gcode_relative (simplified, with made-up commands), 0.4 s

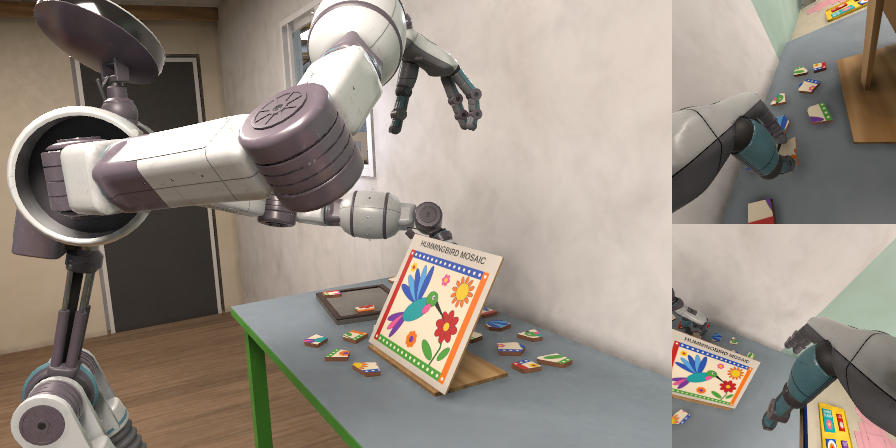R 649 -244 546, 0 0 -100, 100 0 0, 119, tips 21 -14 152, 30 130 154, 6 130 155. L 881 141 61, -8 -7 -99, -60 80 0, 14, tips 22 -34 153, 24 -81 155, 9 -55 79. Base. Camera 221 -1223 538, 23 96 -16, 97 -24 -6

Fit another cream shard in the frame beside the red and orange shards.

T2 G91 G1 X-22.2 Y24.2 Z24.9 A-0.5 B0.3 C17.2 S0.0
